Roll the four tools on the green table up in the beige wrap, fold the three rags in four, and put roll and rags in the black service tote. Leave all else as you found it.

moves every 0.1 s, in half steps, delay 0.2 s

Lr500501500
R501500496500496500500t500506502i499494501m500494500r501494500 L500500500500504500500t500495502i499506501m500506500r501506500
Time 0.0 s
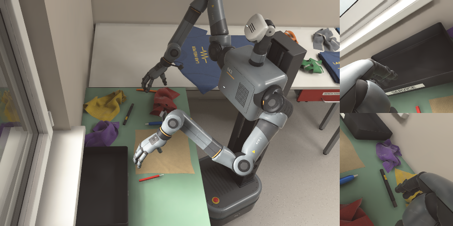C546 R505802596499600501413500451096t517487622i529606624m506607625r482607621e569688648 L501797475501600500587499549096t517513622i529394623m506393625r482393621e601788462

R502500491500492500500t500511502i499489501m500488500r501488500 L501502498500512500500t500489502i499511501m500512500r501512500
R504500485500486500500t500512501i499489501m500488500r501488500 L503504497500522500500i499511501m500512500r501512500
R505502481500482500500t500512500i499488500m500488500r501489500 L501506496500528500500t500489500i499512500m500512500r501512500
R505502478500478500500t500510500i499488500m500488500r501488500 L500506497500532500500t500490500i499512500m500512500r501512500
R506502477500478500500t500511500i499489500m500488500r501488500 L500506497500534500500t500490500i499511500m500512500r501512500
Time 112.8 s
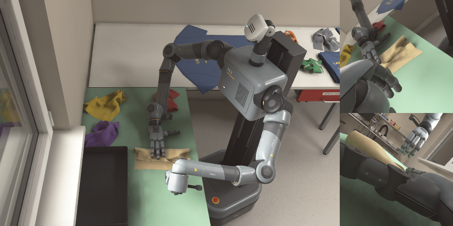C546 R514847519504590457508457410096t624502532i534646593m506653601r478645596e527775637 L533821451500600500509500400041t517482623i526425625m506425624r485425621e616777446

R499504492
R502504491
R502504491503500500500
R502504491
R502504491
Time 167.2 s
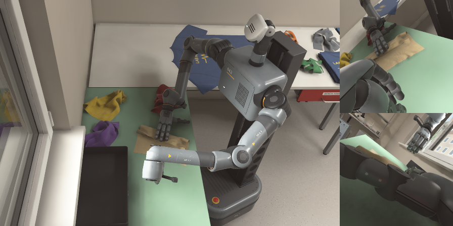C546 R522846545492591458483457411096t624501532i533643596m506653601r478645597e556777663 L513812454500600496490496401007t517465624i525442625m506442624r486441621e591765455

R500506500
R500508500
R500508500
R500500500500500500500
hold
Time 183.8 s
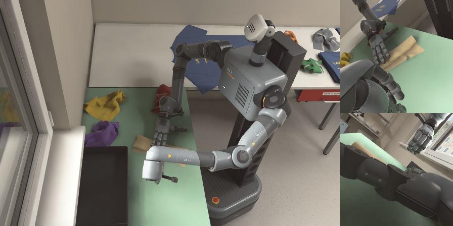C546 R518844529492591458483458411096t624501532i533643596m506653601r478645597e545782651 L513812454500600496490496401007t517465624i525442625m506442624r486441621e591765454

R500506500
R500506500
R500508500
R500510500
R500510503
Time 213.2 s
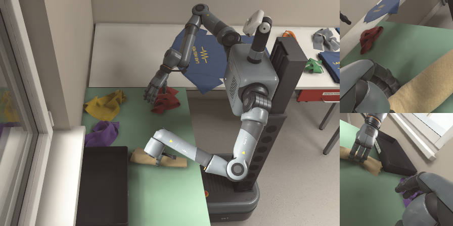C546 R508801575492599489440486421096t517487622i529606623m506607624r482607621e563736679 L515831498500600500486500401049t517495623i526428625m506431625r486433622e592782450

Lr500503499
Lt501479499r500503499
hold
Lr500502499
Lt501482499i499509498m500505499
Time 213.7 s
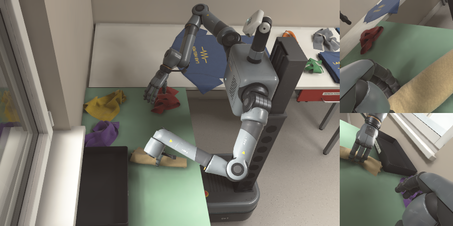C546 R508801575492599489440486421096t517487622i529606623m506607624r482607621e563736679 L515831498500600500486500401049t517495623i526429625m506431625r486434621e592782450

Lt501485500i499508499r500501500
Lt502483500
Lt502482499i499509498
Lt502481499i499510498m500506498
Lt502480499i499511498r500502500
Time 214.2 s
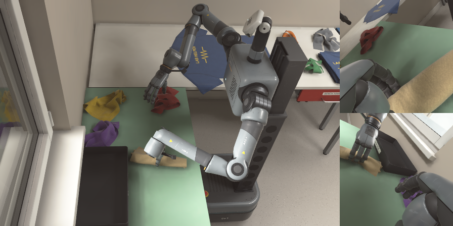C546 R508801575492599489440486421096t517487622i529606623m506607624r482607621e563736679 L515831498500600500486500401049t516495623i526428625m506430625r486434621e592782450

Lt502479499m500507498
hold
hold
hold
hold
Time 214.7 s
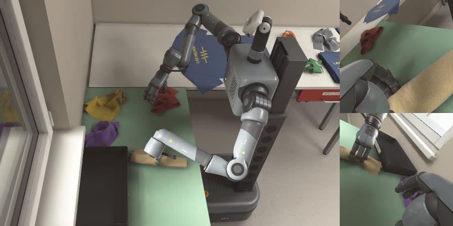C546 R508801575492599489440486421096t517487622i529606623m506607624r482607621e563736679 L515831498500600500486500401048t516494623i526429625m506431625r486434621e592782450

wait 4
Li499511498
hold
Lm500507498
Lr500502499
Li499510497m500507498
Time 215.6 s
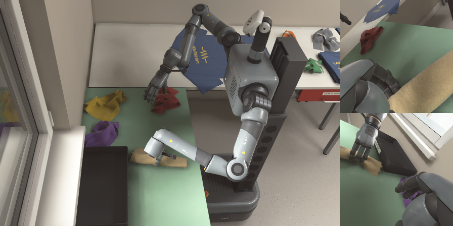C546 R508801575492599489440486421096t517487622i529606623m506607624r482607621e563736679 L515831498499600500486500401048t517494623i526430625m506431625r486435621e592782450

hold
Lr500501500
L501506498
L501502498
L501496498
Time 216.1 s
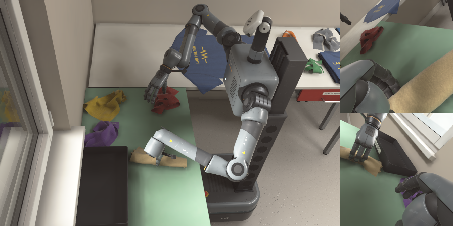C546 R508801575492599489440486421096t517487622i529606623m506607624r482607621e563736679 L515831498500600500486500401047t516495623i526430625m506431625r486435620e592782450

L501490498
L501488498i499509498r500501500
L503488500t501487499m500508499
L502488501t501494499i500503500
L500486500500498500500t500497500i500503501m500505500
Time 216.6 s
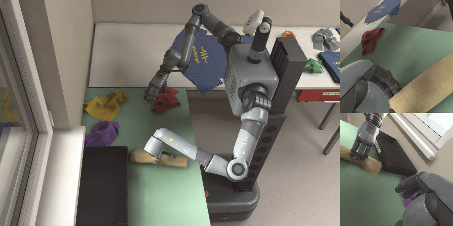C546 R508801575492599489440486421096t517487622i529606623m506607624r482607621e563736679 L515828498500600500486500401034t516485624i525436623m506434624r486436620e592781449

L500482500500498500500t500497500i500503501m500504500
L502482501t500495500i500505500m500504500
L500486500t500499501i500498501m500500501
L500492500t500496501i500502501m500504501r500504500
Lt500495501i500502501
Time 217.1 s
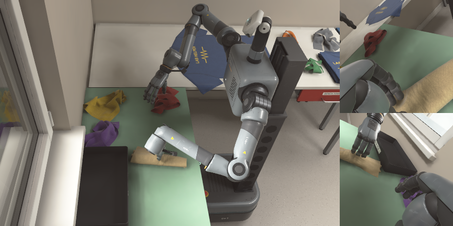C546 R507801575492599489440486421096t517487622i529606623m506607624r482607621e563736679 L515825498500600500487500401019t517477623i525441624m506441624r486436620e592780449

L500500500t500493500i500505500m500505500r500504500
Lt500493500i499506500m500504500r500504500
L500500500t500493500r500504500
Lt500494500r500504500
L502498501t500502500i501488501m500490500r500495500
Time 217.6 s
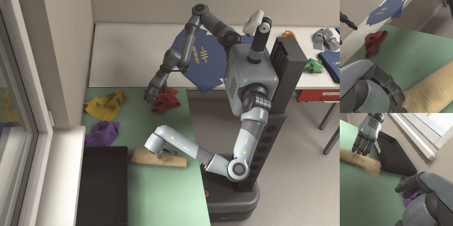C546 R507801575492599489440486421096t517487622i529606623m506607624r482607621e563736679 L515823498500600500487500401006t517469624i524445625m506447625r486441621e592779448

L503496500t500510499i501485500m500484499r499488500
L506494499t500516500i502483500m500478501r498483500
L506494499t500518500i501485499m500481500r498482500
L503494500t500519500i502481499m500486500r499488501
L503494500t500519500i502480500m500485500r498483500
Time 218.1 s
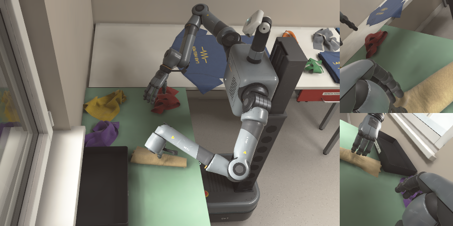C546 R507801575492599489440486421096t517487622i529606623m506607624r482607621e563736679 L516822498500600500487500401022t517473624i525435625m506433625r486433621e593779448

L503496500t500519500i502480500m500482500r499484500
Lt500516500i502484500m500482500r498482500
Lm500488499
hold
hold
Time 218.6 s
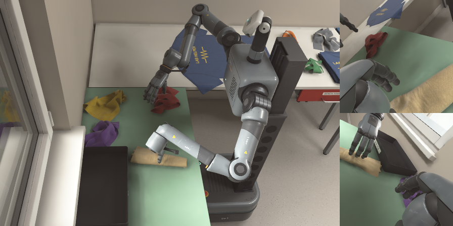C546 R507801575492599489440486421096t517487622i529606623m506607624r482607621e563736679 L517821498500600500487500401073t517499624i528408625m506410625r484410621e593779448

hold
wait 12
L502506501500502500500
L502514501
L500522500
L500526500
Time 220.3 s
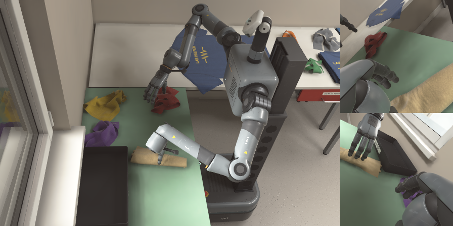C546 R507801575492599489440486421096t517487622i529606623m506607624r482607621e563736679 L517822498500600500486500401088t517506624i528402625m506401625r483401621e593779448

L500530500
L500528500
L500522500
L502514501
hold
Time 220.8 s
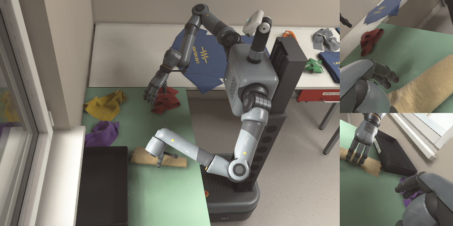C546 R507801575492599489440486421096t517487622i529606623m506607624r482607621e563736679 L517829498500600500486500401088t517506624i528402625m506401625r483401621e594781449

hold
L500500500
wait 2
L500504500
L500508500
L500508500
L498508499
